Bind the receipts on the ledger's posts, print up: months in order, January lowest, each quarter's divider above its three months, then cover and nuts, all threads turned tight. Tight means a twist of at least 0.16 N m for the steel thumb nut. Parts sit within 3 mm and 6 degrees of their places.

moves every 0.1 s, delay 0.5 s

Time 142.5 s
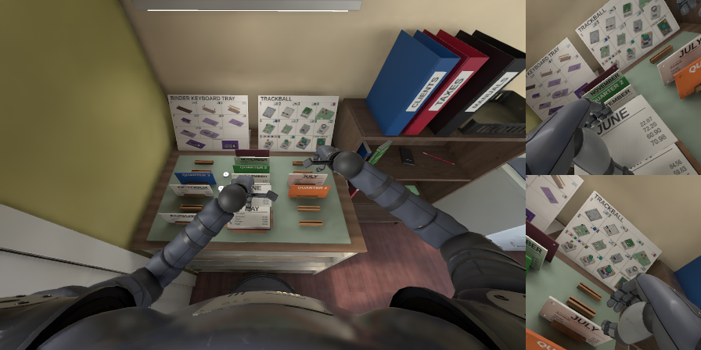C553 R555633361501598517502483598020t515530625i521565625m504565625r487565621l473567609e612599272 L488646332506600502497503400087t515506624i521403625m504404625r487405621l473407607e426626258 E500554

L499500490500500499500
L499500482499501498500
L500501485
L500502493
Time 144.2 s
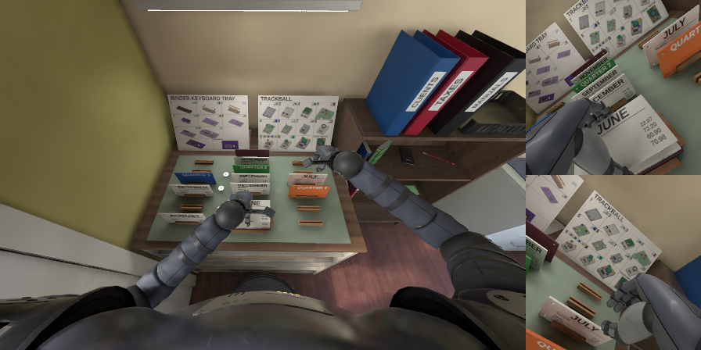C553 R555633361500598517502483598020t515530625i521565625m504565625r487565621l473567609e612599272 L488653323508600498497498400087t515506624i521403625m504404625r487405621l473407607e423627249 E500554

Rt500475497i500524498m500523499r500527498l500521490 L500518500t500497501
Rt500479494i500520494m500523495r500523496l501516491 L500522499
Rt500487495 L500520500
Rr500506497l500506496 L500515500
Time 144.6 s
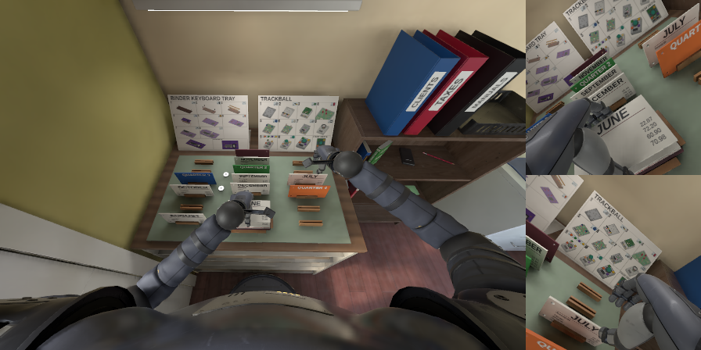C553 R555633361500598517502483598049t515515625i521579626m504579626r487579622l472582610e612599272 L488655323508600498497498400087t515505624i521403625m504404625r487405621l473407607e423627249 E500554

L500508499
hold
hold
Lt500497500r500501500l500502501
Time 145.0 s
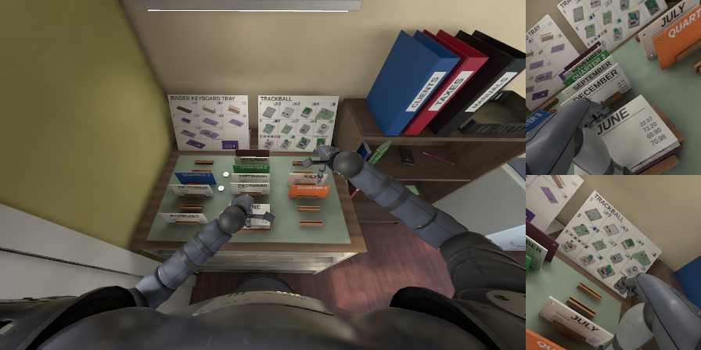C553 R555633361500598517502483598096t515485622i521609623m504609623r487611620l473604603e612599272 L488663323507600498497498400087t515506624i521403625m504404625r487405621l473407607e422627247 E500554

L500501500t500499500i500501500l500500501
L500495500t500501500i500499500m500499500r500499500l500499500
L500487500t500502500i500498500m500498500r500498500l500498499
L500474500500500499500t500503500i500496500m500496500r500496500l500496498
L500463500t500505499i500494499m500493500r500493500l500494497
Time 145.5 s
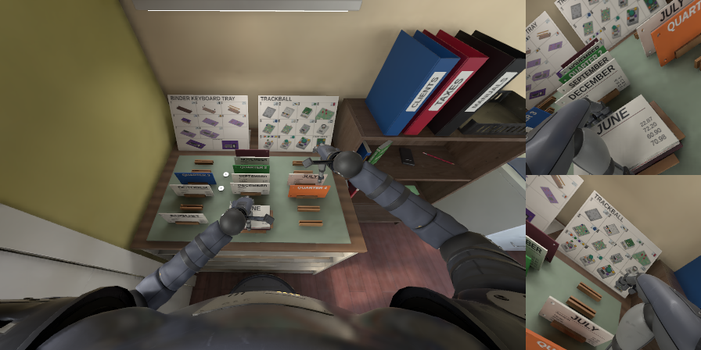C553 R555633361500598517502483598096t515481619i521613620m504614621r487614618l473606601e612599272 L488666323508600498496499400088t515506624i521403625m504403625r487405621l473406607e422627246 E500554

L500459500t500512494i500487495m500486496r500485497l499485491
L500461500t500509495m500488496r500486496l500488493e504499517
L500471500r500491497l500491494
L500482501t500502499i500497499l500496497
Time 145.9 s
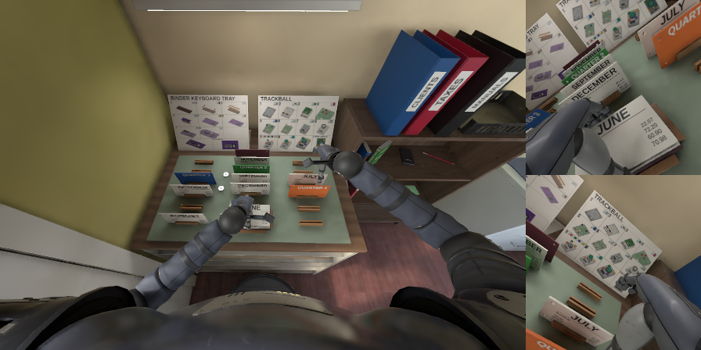C553 R555633361500598517502483598096t515481619i521613620m504614621r487614618l473606601e612599272 L488662322508600498497498400091t515508624i521401625m504402625r487403621l473405607e422627247 E500554

L500491500t501501500l499498499
Lt500501500
hold
hold
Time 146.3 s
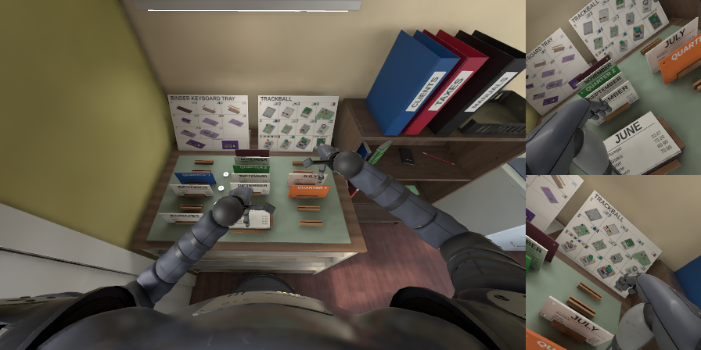C553 R555633361500598517502483598096t515481619i521613620m504614621r487614618l473606601e612599272 L488645323508600498496499400096t515518620i521389621m504388622r487388618l472391599e423627252 E500554

L498500507t500492504i500509504m500508504r500508504l500507505
L495500516t500488505i500513505m500511504r500512504l501512508
L491500528500500501500t500488504i500512504m500511503r500512503l501513508
L488500538t500491502i500508502m500510501r500511501
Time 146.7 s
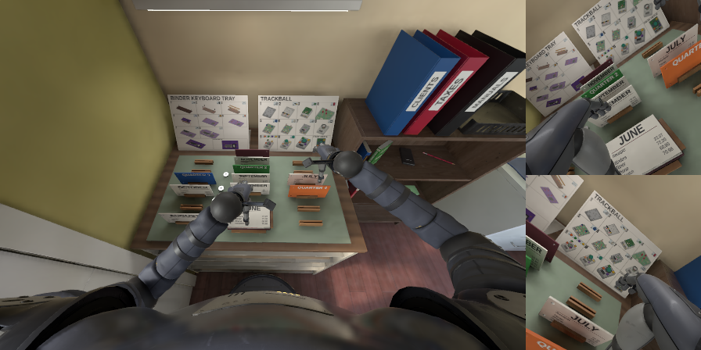C553 R555633361500598517502483598096t515481619i521613620m504614621r487614618l473606601e612599272 L488642323508600498496498400096t515519619i521387620m504387621r487386618l472389597e424627254 E500554

L486500545501499501500i500512500m500513500r500512500l500508504
L485500547501499501500i500512500m500512500r500512500l500511503
L485500547501500501500t500499500i500511500m500512500r500512500l500511502
L485499547501499501500t500496500i500512500m500512500r500512500l500512501
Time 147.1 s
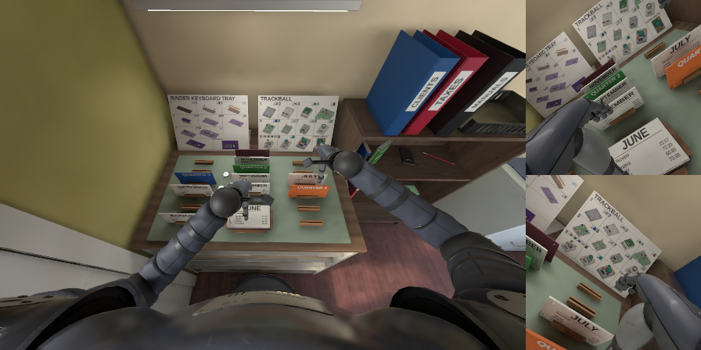C553 R555633361500598517502483598096t515481619i521613620m504614621r487614618l473606601e612599272 L486642327508600498496498400096t515511623i521397625m504396625r487396621l472398603e424626256 E500554

L485499547501499501500t500488500i500512500m500512500r500512500l500512500
L485501547501500502500t500487500i500512500m500512500r500512500l500512500e501485529
L486505545t500488500i500512500m500512500r500512500l500512500e501485526
L488510539501499501500t500488500i500512500m500512500r500512500l500505500
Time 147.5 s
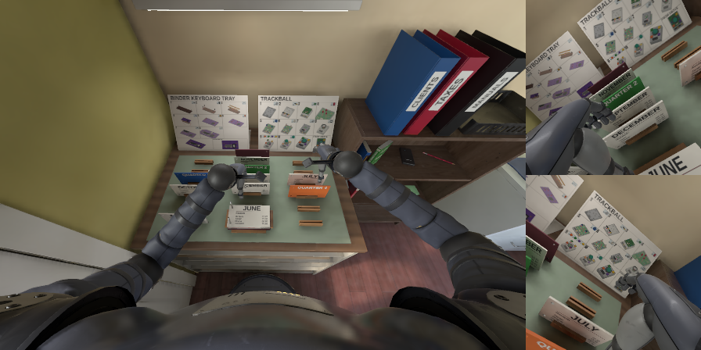C553 R555633361501598517502483598096t515481619i521613620m504614621r487614618l473606601e612599272 L480642347506600498497498400079t515504624i521411625m504410625r487410622l473411609e424623267 E500554

L492521524t500488500i500506500m500505500r500505500l500505500
L497529509t500488500i500504500m500505500r500504500
L499527501t500488500
L500519499t500499500i500503500m500502500
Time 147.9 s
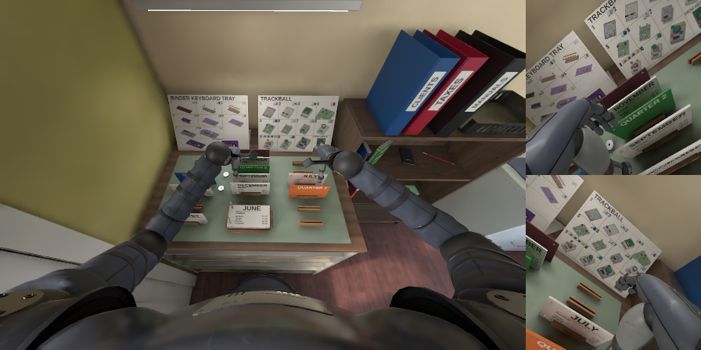C553 R555633361501598517502483598096t515481619i521613620m504614621r487614618l473606601e612599272 L474642368504600499497499400052t515493624i521426626m504425625r487425622l473427609e425618280 E500554

L500510499t500495499i500504499m500502499
Lt500498500i500500499m500501500
Lt500493499i500502499m500501500
Lt500498500i500498500m500499500
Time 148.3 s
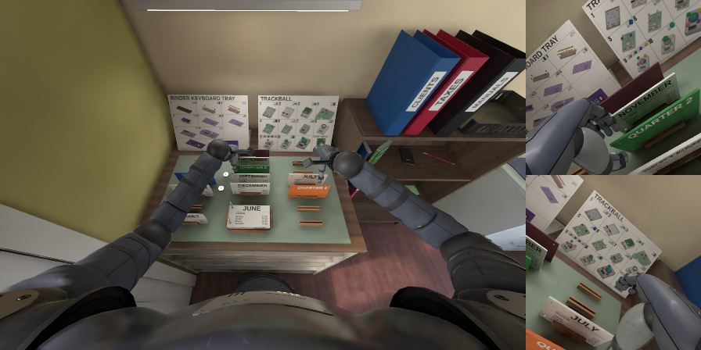C553 R555633361500598517502483598096t515481619i521613620m504614621r487614618l473606601e612599272 L471652377503600499498499400029t515479624i521435626m504434625r487434622l473433609e428615285 E500554

Lt500498500i500500501m500501500r500506500l500506500
Lt500498501i500501501m500503500r500504500l500503500
Lt500496500i500503500m500504500r500506500l500505500
Lt500495500i500505500m500505500r500506500l500505500
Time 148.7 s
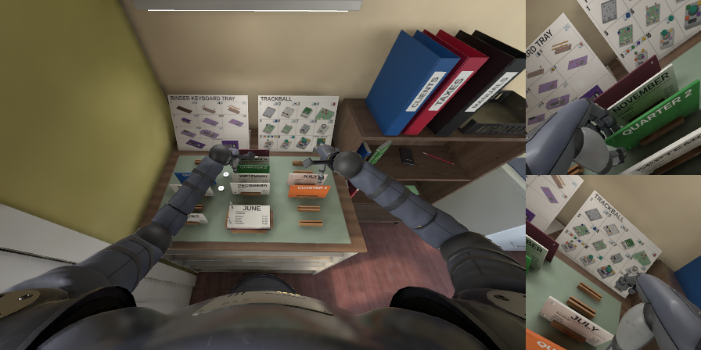C553 R555633361500598517502483598096t515481619i521613620m504614621r487614618l473606601e612599272 L471656377503600500498500400022t516473624i521437625m504436625r487435622l473433609e428616283 E500554

Lt499495500i500505500m500505500
Lt499496500i500505500m500505500r500506500l500505500
Lt500496500i500506500m500505500r500505500l500505500
Lt500495500i500505500m500505500l500505500
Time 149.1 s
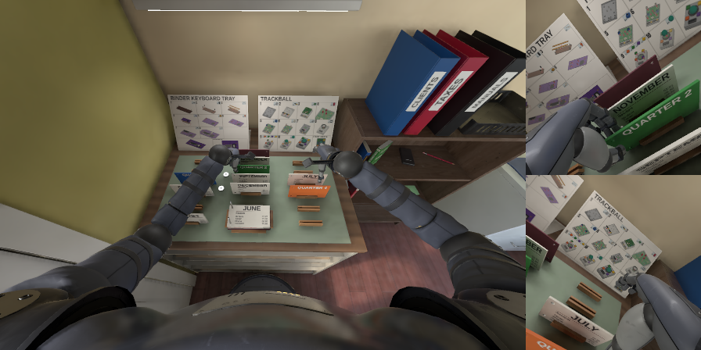C553 R555633361500598517502483598096t515481619i521613620m504614621r487614618l473606601e612599272 L471656377503600500498500400017t516470624i521438626m504438625r487439622l473437609e428616283 E500554

Lt500495500i500505500m500505500
Lt500497499i500502499m500501499r500503500l500504500
Lt501492497i499504498m500501499
Lt502487495i499506497m500502498
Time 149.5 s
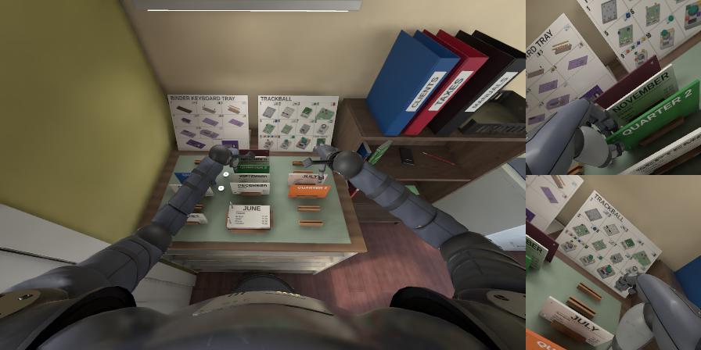C553 R555633361500598517502483598096t515481619i521613620m504614621r487614618l473606601e612599272 L471656377503600500498500400006t515465624i521444625m504444625r487446622l473443609e428616283 E500554

R499500500 L500499500t502486495i499507497m500504498
R494499498503500500500 L500493500i499509497m500505498r500501500l500501500
R487496496506500500500 L500484500
R478494492511500500500 L500470500
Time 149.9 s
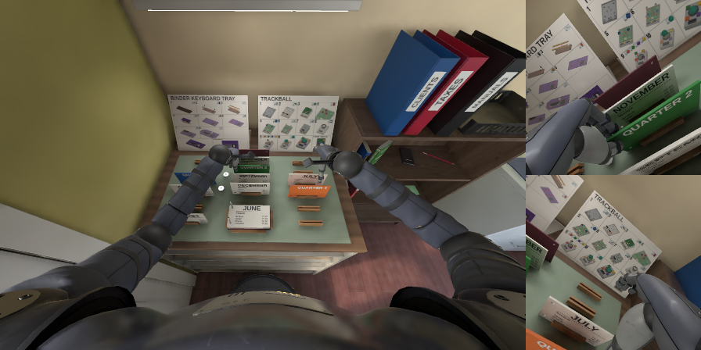C553 R555633361500598517502483598096t515481619i521613620m504614621r487614618l473606601e612599272 L471655377503600500498500400001t515463625i521447626m504447626r487450622l473448609e428616284 E500554

R469492490515500500500 L500458500
R464490489518500500500 L500452499499500500500
R464490489518500500500e479521492 L500452499497500500500
R464491489518500499500e477521492 L502460500491500500500
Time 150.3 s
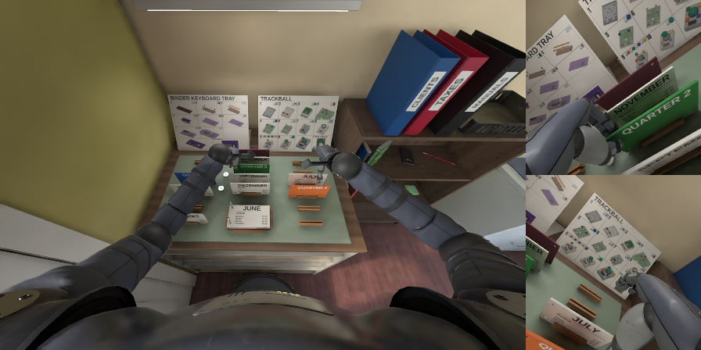C553 R553633361500598520502480598096t515481619i521613620m504614621r487614618l473606601e612600272 L471653377503600500498500400000t515461624i521447626m504447625r487452622l473450609e428616284 E500554

R464491489519500499500e474521491 L505471499485500500500e509477529
R464492490519500500500e473520490 L506482498482500500500e507474528
R465492490518500500500e473518491 L505489498482500500500t500487496m501504498e504473526
R464492490518500500500e472517493 L504492498483500500500e503473523
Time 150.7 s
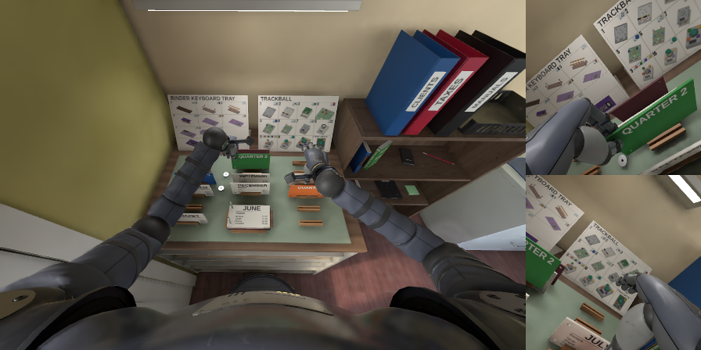C553 R540628358501591542502458591096t515481619i521613620m504614621r487614618l473606601e606607269 L471635377504600499498499400000t515461624i520447626m503447625r487452622l473450609e427613288 E500554

R463491490519500500500e471515495 L504493498485500500500e504475520
R461492491519500499500e469512498 L503495498489501500500e503481514
R459494495518500499500e466510503 L502497499493500500500e502487509
R457500506514500500500e462506512 L501498499496500500500
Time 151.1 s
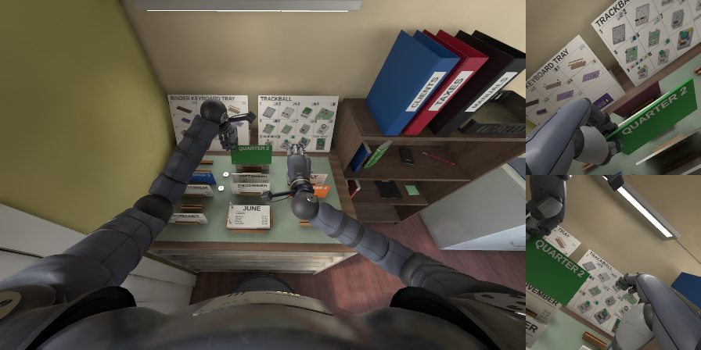C553 R524624354501575566502434575096t515481619i521613620m504614621r487614618l473606601e595616265 L473624375503597477498477403000t515461624i520447626m503447625r487452622l473450609e430604299 E500554

R458506518509500500500
R469512528
R481515532501499500500 L500501501
R492513528
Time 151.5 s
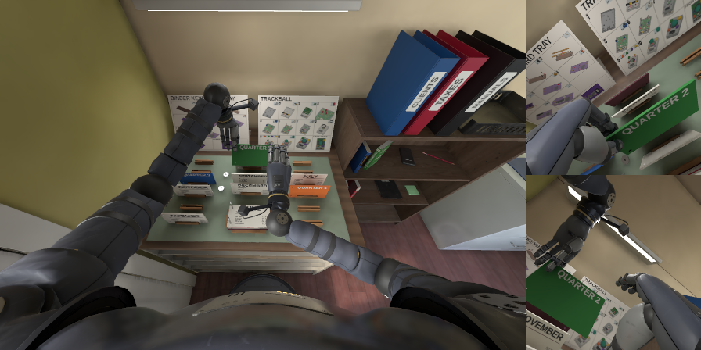C553 R507620350502554584501416554096t515481619i521613620m504614621r487614618l473606601e581623263 L474621374503591458498458409000t515461624i520447626m504447625r487452622l473450609e431593307 E500554

R499509519
R502504509
R501501502
hold
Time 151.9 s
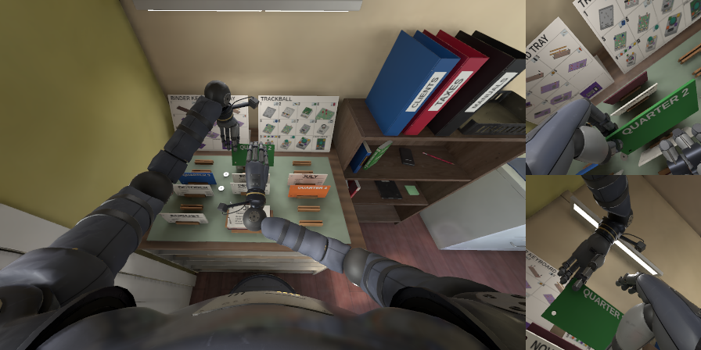C553 R491623360502544590501410544096t515481619i521613620m504614621r487614618l473606601e565624269 L475621374503590456498456410000t515461624i520447626m504447625r487452622l473450609e432592309 E500554

hold
R501501504498500501500t500505503i500496503m500496503r500496502l499496503
R501502508496499503500t500512505i500488505m500488504r500489504l499490506
R501502508t500513505i500486505m500488504r500489504
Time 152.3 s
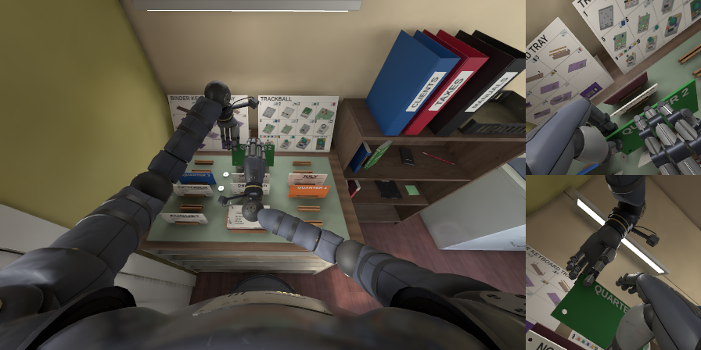C553 R490626367501544590501410544096t515481619i521613620m504614621r487614618l473606601e561622274 L475621374503590456498456410000t515461624i520447626m504447625r487452622l473450609e432592309 E500554

R500502505498499501500t500512503i500487503m500489502r500491502l500493504
R500501503498500501500t500508501r500494501l500498501
Rt500502500i500496500m500495500r500495500l500498501
Rt500497500i500502500m500496500r500495500
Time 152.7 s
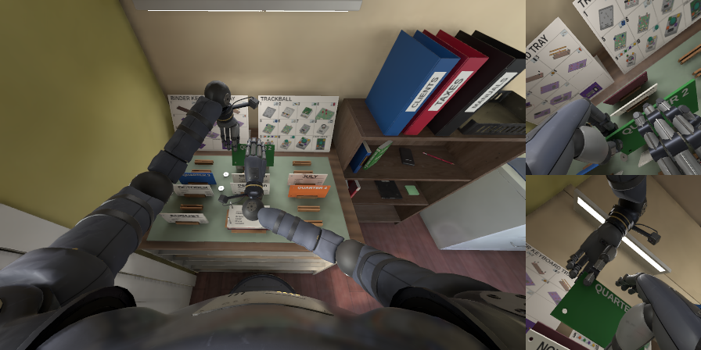C553 R490627368501546589502411546096t515483621i521611622m504612623r487612619l473604602e561622274 L475621374503590456498456410000t515461624i520447626m504447625r487452622l473450609e432592309 E500554

Ri500502500m500496500r500496500
Rt500504501i500499500m500501500r500495500l500499500
Rt500507501i500497500
Rt500506501i500497500m500501500r500499500 Lt500491496i500507497m500504498
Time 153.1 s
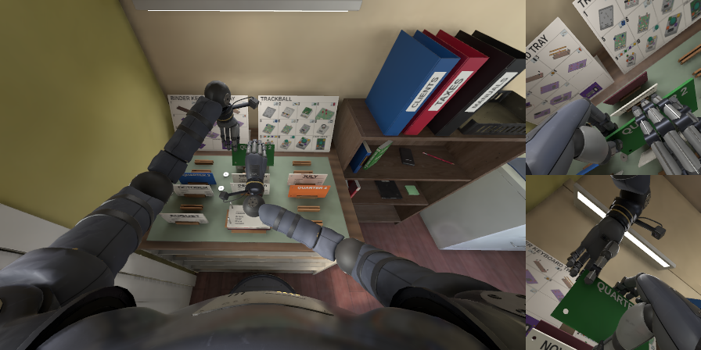C553 R490628370499549587503413549088t515495625i521598626m504599626r487600622l473595607e560622275 L475621374503590456498456410000t515461624i520447626m504447625r487452622l473450609e432592309 E500554

Lt500497499i500502499m500501499
Lt500501500i500499500m500499500r500499500l500499500e496497501
Rt500503500 Lt500502500i500498500m500497500r500497500l500497500
Lt500503500i500497500m500497500r500496500l500496500
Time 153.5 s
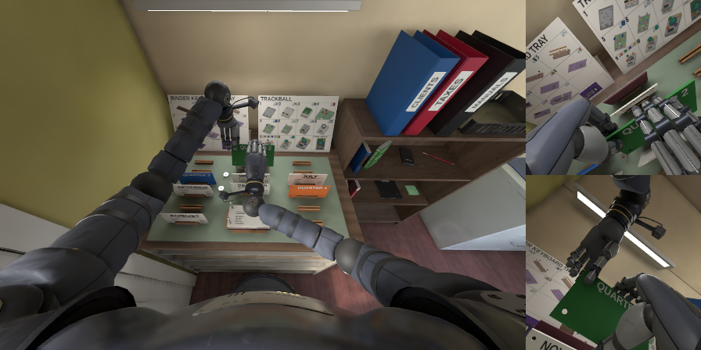C553 R490628370499549587503413549089t515493625i521598626m504597625r487596622l473593608e560622275 L475621374503590456498456410000t515461624i520447626m504447625r487452622l473450609e432592309 E500554

Lt500504500i500496500m500496500r500495500l500495500
Lt500508500i500490500m500491500r500485500l499487500
Lt500506500i500492500l500487500
Lm500495500r500492499l499491500
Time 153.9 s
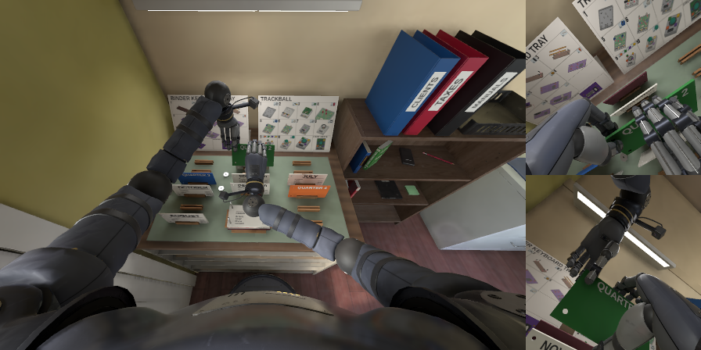C553 R490628370499549587503413549088t515494625i521597625m504597625r487596621l473594607e560622275 L475621374503590456498456410002t515463624i520445626m504446625r487452622l473450609e431591309 E500554

Lr500497500l500496500
Rt499503501
L500499500
L500498501e496495503
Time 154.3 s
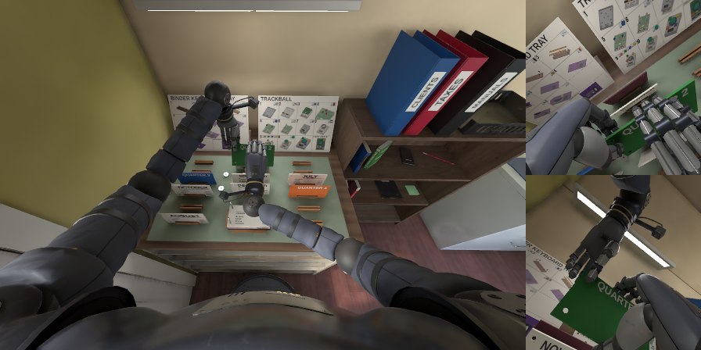C553 R490628370499549587503413549087t515495624i521597625m504597625r487596621l473594607e560622275 L475621374503590456498456410015t514469624i521438626m504439625r487441622l472440609e431591309 E500554

L500493503
L498488506501500500500
R500501497497500500500 L491485509504500500500
R499502492494500500500 L482486509509500501500
R498504486489500499500 L473499504513500501500
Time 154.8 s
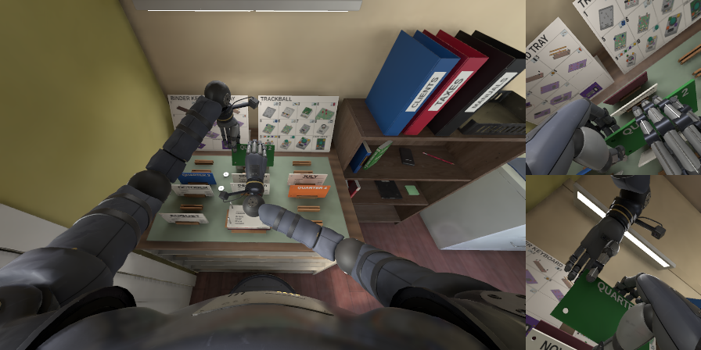C553 R490628370499549587503413549087t515495624i521597625m504597625r487596621l473594607e560622275 L475621374503590456498456410021t515471624i521435626m504436625r487435622l473433609e431591309 E500554

R497506481484500499500e501504490 L467514498516500500500
R497507478482500499500 L465520496517500500500
R497507478482500499500 L465520496517500501500e468525465
R497507479481500499500 L466520496517500501500
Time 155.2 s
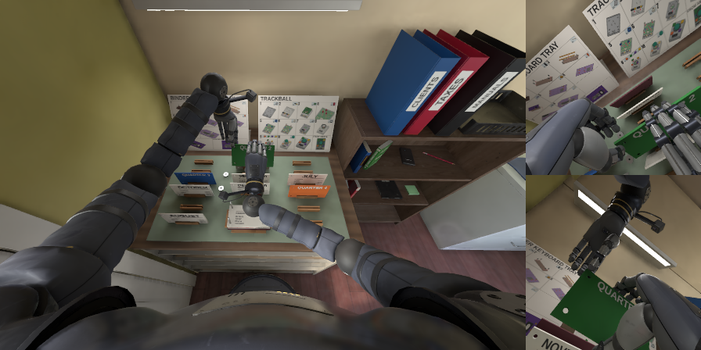C553 R490628369499551586504414551087t515495624i521597625m504597625r487596621l473594607e560622275 L472615377503592460498460408021t515471624i521435626m504436625r487435622l473433609e429587310 E500554

R498508479481500499500t500503501 L467520496517500501500
R498508479481500499500 L468519496516500501500
R498507480481500498500 L470518496515500500500
R497507480481500498500e489500500 L477514497511500500500
